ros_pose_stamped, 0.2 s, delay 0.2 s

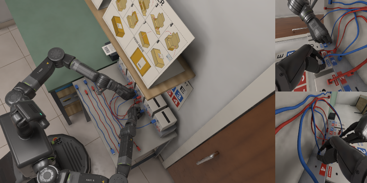R 664 -91 45, 83 0 -56, 1 100 1, 5, tips 15 34 125, 15 62 126, 7 45 65, -10 42 57, -22 41 52. L 667 19 126, 82 1 -57, -1 100 -1, 6, tips 15 -31 125, 15 -60 126, 7 -45 65, -10 -43 57, -21 -41 52. Base. Camera 269 -489 1544, 27 32 -91, 86 -50 8
right_pose: {position: {x: 0.6641, y: -0.0907, z: 0.0450}, orientation: {x: 0.009, y: 0.883, z: 0.002, w: 0.469}}
right_gripper: {position: 0.0048}
right_thumb: {thumb_x: 0.0147, thumb_y: 0.0336, thumb_z: 0.1248}
right_index: {index_x: 0.0152, index_y: 0.0621, index_z: 0.1262}
right_middle: {middle_x: 0.0068, middle_y: 0.0448, middle_z: 0.0650}
right_ring: {ring_x: -0.0097, ring_y: 0.0425, ring_z: 0.0573}
right_little: {little_x: -0.0220, little_y: 0.0409, little_z: 0.0521}
left_pose: {position: {x: 0.6668, y: 0.0194, z: 0.1259}, orientation: {x: -0.007, y: 0.886, z: 0.000, w: 0.463}}
left_gripper: {position: 0.0059}
left_thumb: {thumb_x: 0.0150, thumb_y: -0.0314, thumb_z: 0.1249}
left_index: {index_x: 0.0155, index_y: -0.0597, index_z: 0.1262}
left_middle: {middle_x: 0.0068, middle_y: -0.0449, middle_z: 0.0651}
left_ring: {ring_x: -0.0100, ring_y: -0.0427, ring_z: 0.0572}
left_little: {little_x: -0.0213, little_y: -0.0409, little_z: 0.0520}
base: {forward: 0.0000, left: 0.0000, turn_left: 0.000}

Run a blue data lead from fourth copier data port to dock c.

right_pose: {position: {x: 0.6681, y: -0.0909, z: 0.0458}, orientation: {x: 0.009, y: 0.883, z: 0.002, w: 0.469}}
right_gripper: {position: 0.0000}
right_thumb: {thumb_x: 0.0160, thumb_y: 0.0436, thumb_z: 0.1218}
right_index: {index_x: 0.0172, index_y: 0.0516, index_z: 0.1231}
right_middle: {middle_x: 0.0067, middle_y: 0.0449, middle_z: 0.0646}
right_ring: {ring_x: -0.0098, ring_y: 0.0427, ring_z: 0.0565}
right_little: {little_x: -0.0217, little_y: 0.0409, little_z: 0.0522}
left_pose: {position: {x: 0.6709, y: 0.0203, z: 0.1262}, orientation: {x: -0.007, y: 0.886, z: 0.001, w: 0.463}}
left_gripper: {position: 0.0000}
left_thumb: {thumb_x: 0.0164, thumb_y: -0.0444, thumb_z: 0.1209}
left_index: {index_x: 0.0175, index_y: -0.0481, index_z: 0.1232}
left_middle: {middle_x: 0.0068, middle_y: -0.0449, middle_z: 0.0646}
left_ring: {ring_x: -0.0101, ring_y: -0.0428, ring_z: 0.0571}
left_little: {little_x: -0.0209, little_y: -0.0409, little_z: 0.0521}
base: {forward: -0.0002, left: 0.0000, turn_left: 0.000}
